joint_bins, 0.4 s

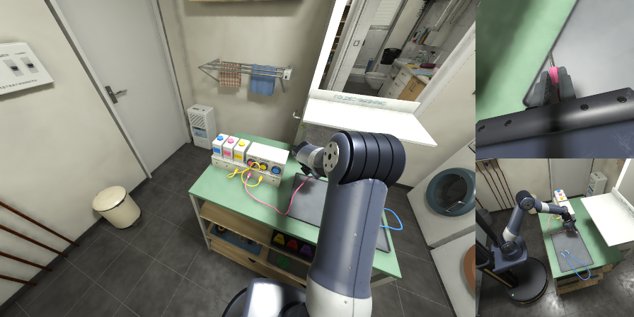R joints -9 43 79 134 -48 91, 633 -30 95, 36 -48 -80, -80 -60 0, 15. Torso joints 498. Base. Camera 21 179 671, 71 22 -67, 30 -95 0

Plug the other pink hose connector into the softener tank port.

109 79 170 126 129 122 0 128 128 128 128
